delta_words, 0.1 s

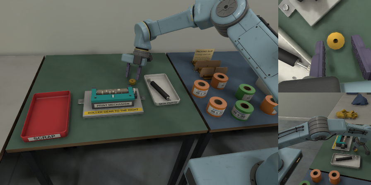R 18 465 664, -14 90 -41, -94 1 34, 38. Camera 510, 4 64 77, 100 -7 0

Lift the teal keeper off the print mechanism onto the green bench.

R left 4 up 41 near 8 tipaway 1 cw 3
